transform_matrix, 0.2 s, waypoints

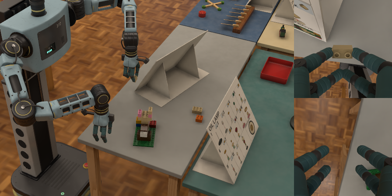R 470 -167 112, 0 0 -100, -23 97 0, 43, tips 19 -29 131, 19 30 131, -19 29 131, -19 -29 131. L 383 242 142, -1 2 -100, 16 -99 -2, 25, tips 19 19 130, 19 -22 131, -19 -5 126, -19 5 126. Base. Camera 1294 -1357 1429, -36 70 -61, 89 46 1
right matrix: -0.973 -0.232 0.005 0.470 -0.232 0.973 0.002 -0.167 -0.005 0.001 -1.000 0.112; gripper: 0.043; thumb: 0.019 -0.029 0.131; index: 0.019 0.030 0.131; middle: -0.019 0.029 0.131; ring: -0.019 -0.029 0.131
left matrix: 0.986 0.164 -0.007 0.383 0.164 -0.986 0.023 0.242 -0.003 -0.024 -1.000 0.142; gripper: 0.025; thumb: 0.019 0.019 0.130; index: 0.019 -0.022 0.131; middle: -0.019 -0.005 0.126; ring: -0.019 0.005 0.126
base: 0.000 0.000 0.000

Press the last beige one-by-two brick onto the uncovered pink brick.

right matrix: -0.973 -0.232 0.004 0.470 -0.232 0.973 0.003 -0.167 -0.005 0.001 -1.000 0.112
left matrix: 0.973 0.232 -0.009 0.423 0.232 -0.972 0.023 0.172 -0.003 -0.024 -1.000 0.163; gripper: 0.010; thumb: 0.019 -0.006 0.119; index: 0.019 0.016 0.110; middle: -0.019 0.013 0.113; ring: -0.019 -0.013 0.113
